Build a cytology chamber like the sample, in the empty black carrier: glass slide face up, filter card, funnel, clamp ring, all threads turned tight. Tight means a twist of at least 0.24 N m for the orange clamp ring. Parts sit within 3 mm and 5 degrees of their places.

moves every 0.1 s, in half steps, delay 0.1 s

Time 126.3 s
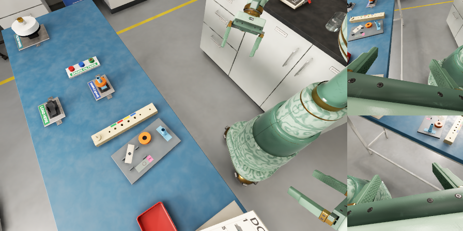C564 R561632386468562429405482526110e633564460 L586630265449552568586533540110e678575250

hold
B500499502
B500496505
B500492511
B501488517
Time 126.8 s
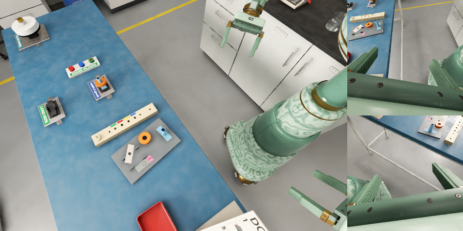C564 R560632386470563428405481524110e630564461 L587630266447552567585533541110e680575252

B501484522
B501480527
B501476533
B502472539
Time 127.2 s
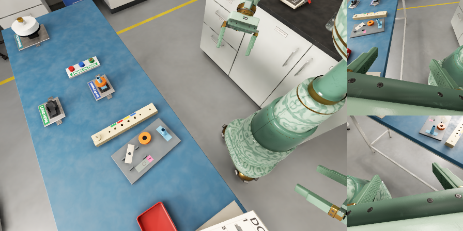C564 R556632387474562426403482518110e623564465 L591630268443552564582533547110e683575259

B502469543
B502466547
B503462551
B503460555
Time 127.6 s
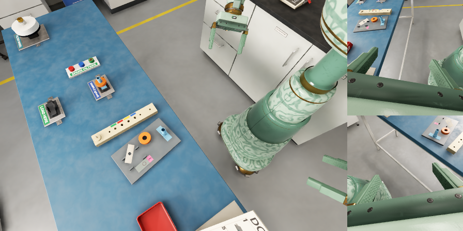C564 R548632387485562423402481504110e605564473 L599630274435552555575533557110e691575277

B503458558
B504456562
B504454564
B504451567
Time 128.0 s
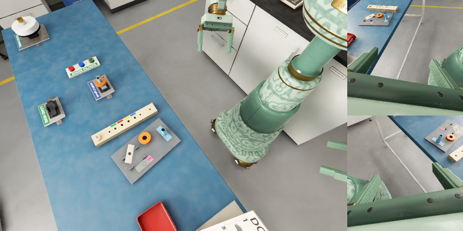C564 R537632385499562422403481487110e578564480 L608630284426552543563533570110e698575302

B504450569
B505449571
B505447573
B505447574
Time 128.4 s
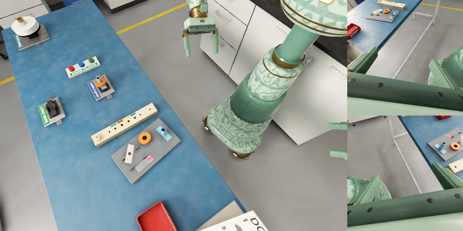C564 R524632380517562424409481464110e537564482 L617630298418552524545533583110e699575341

B505447573
B505448572
B505447573
B505448572
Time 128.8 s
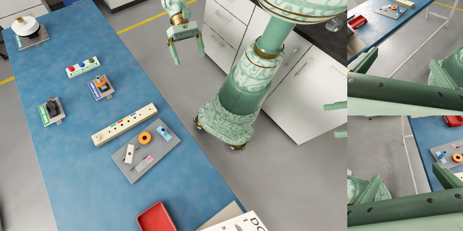C564 R514632374532562429417481447110e511564477 L621630312415552507528533590110e695575366

B504448571
B504450569
B504453566
B504455563
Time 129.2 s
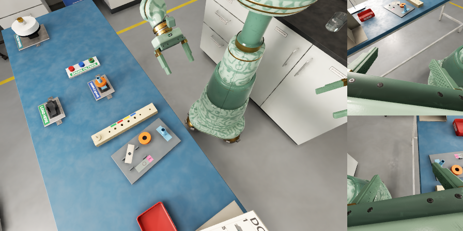C564 R504632364548562438432482429110e473564461 L622630329416552487506533594110e680575402

B504456560
B504458558
B503462553
B502464550
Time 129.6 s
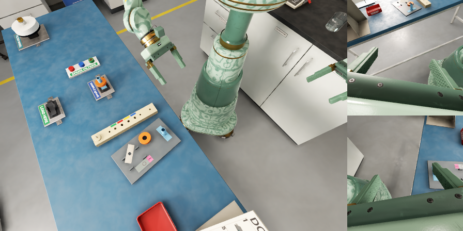C564 R499632356557562446444482419110e456564449 L621630339419552474491533594110e668575418

B502467545
B502471540
B502474536
B501478530
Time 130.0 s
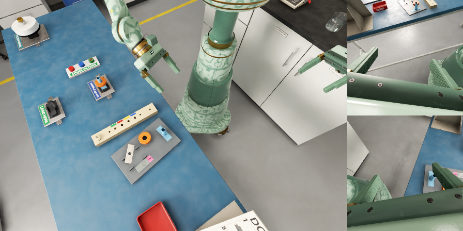C564 R496632348564562454455482412110e440564435 L619630348423552464479533592110e654575434

B501482525
B500486519
B500490514
B500494509
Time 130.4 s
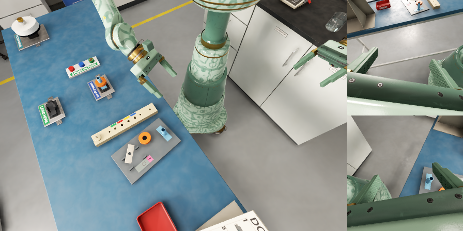C564 R494632344567562459462482409110e431564425 L617630353426552458472533590110e645575442

hold
hold
hold
R502498499
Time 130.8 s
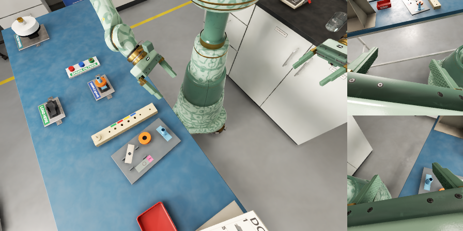C564 R494632344567562460463482409110e430564424 L617630354426552458472533590110e644575443

R506498498504500498500
R513496495507500495500
R524492490512502493500
R534488488516504491500e504502468
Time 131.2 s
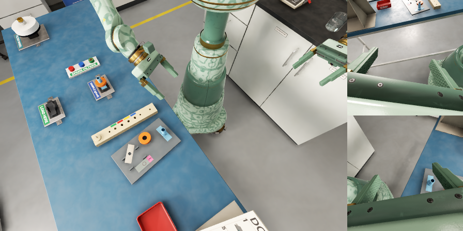C564 R497631343569562462461487409110e431565422 L617630354426552458472533590110e644575443

R541486485522504491500e505500459
R544484481527504491500e508502451
R548482480531504491500e511500443
R550478479534506494500e510494435
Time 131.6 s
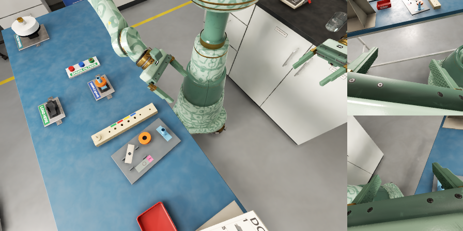C564 R505629339571564471458505409110e432565414 L617630354426552458472533590110e644575443

R547476478536508498500e512488430
R542474476540510503500e512484426
R534472473542514508500e514476420
R524472470541518515500e514468418
